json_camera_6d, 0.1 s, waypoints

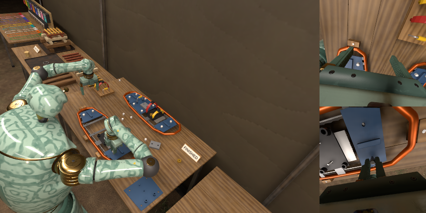R -265 252 1143, -13 77 62, 66 53 -52, 15. L -507 -114 1447, -13 77 62, 74 -35 58, 102. Base. Camera 1829, 12 -77 -62
{"right": {"position": [-0.265, 0.252, 1.143], "rotation": [0.736, -0.348, 0.581, 0.665, 0.532, -0.524], "gripper": 0.015}, "left": {"position": [-0.507, -0.114, 1.447], "rotation": [-0.663, -0.534, 0.525, 0.738, -0.346, 0.580], "gripper": 0.102}, "base": [0.000, 0.000, 0.000]}

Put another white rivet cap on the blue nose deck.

{"right": {"position": [-0.267, 0.263, 1.153], "rotation": [0.737, -0.352, 0.577, 0.665, 0.530, -0.526], "gripper": 0.000}, "left": {"position": [-0.506, -0.114, 1.448], "rotation": [-0.667, -0.530, 0.524, 0.735, -0.351, 0.580], "gripper": 0.102}, "base": [0.000, 0.000, 0.000]}
